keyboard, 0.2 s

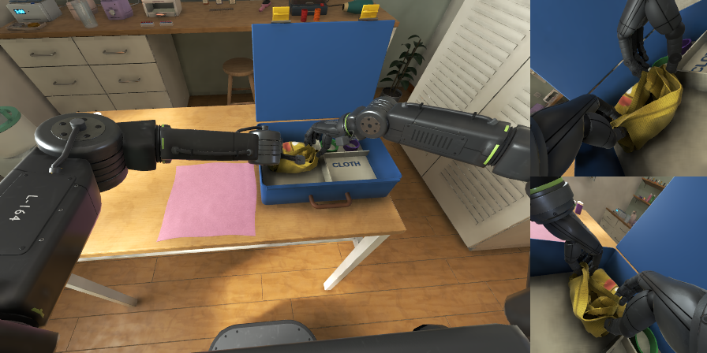R 140 453 458, -19 98 -2, -56 -10 82, 30, tips 12 18 105, 18 61 106, 3 61 106, -11 61 102, -23 63 92. L 34 485 444, 7 99 11, -12 12 -99, 0, tips 15 -41 102, 19 -51 106, 3 -48 105, -10 -43 102, -23 -44 92. Base. Camera 541, 0 79 62, 100 0 0

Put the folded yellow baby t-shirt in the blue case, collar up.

R> a3 r7 w5 i1 q5 l2 z4 thumb 0 -3 0 index -1 2 0 middle 0 2 0 ring 0 1 0 little 0 3 0
